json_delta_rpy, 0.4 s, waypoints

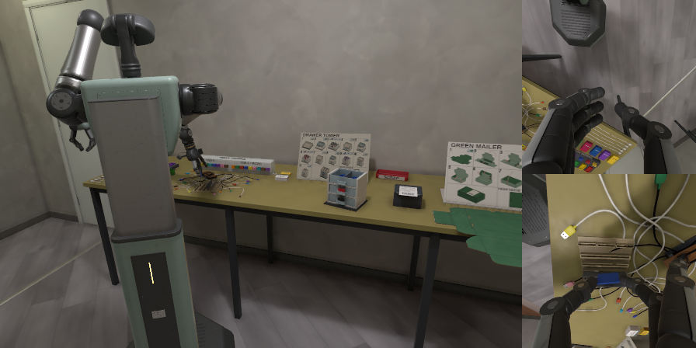R 594 -170 96, -2 -24 -97, 98 -17 2, 31, tips 0 -26 145, 23 91 139, 0 22 146, -23 92 138. L 398 333 334, 0 1 -100, -1 100 1, 15, tips 0 17 144, 23 -15 146, 0 -16 146, -23 -15 146. Base. Camera -1165 -249 659, 93 -15 -32, -17 -98 -4

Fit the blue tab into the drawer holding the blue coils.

{"right": {"position": {"x": 2.7, "y": 0.9, "z": 50.9}, "rotation": {"roll": 3.2, "pitch": 0.1, "yaw": 16.8}, "grip": 0.13, "thumb": {"thumb_x": 0.0, "thumb_y": 3.6, "thumb_z": -0.8}, "index": {"index_x": 0.0, "index_y": 4.4, "index_z": -4.2}, "middle": {"middle_x": 0.0, "middle_y": -5.6, "middle_z": -1.6}, "ring": {"ring_x": 0.0, "ring_y": -0.5, "ring_z": 0.4}}, "left": {"position": {"x": -0.2, "y": -0.6, "z": 0.4}, "rotation": {"roll": 0.1, "pitch": 0.0, "yaw": 0.0}, "grip": 0.13, "thumb": {"thumb_x": 0.0, "thumb_y": 1.0, "thumb_z": -0.1}, "index": {"index_x": 0.0, "index_y": -0.1, "index_z": 0.0}, "middle": {"middle_x": 0.0, "middle_y": -0.1, "middle_z": 0.0}, "ring": {"ring_x": 0.0, "ring_y": -0.8, "ring_z": 0.1}}, "base": {"forward": 0.0, "left": -0.6, "turn_left": 0.0}}
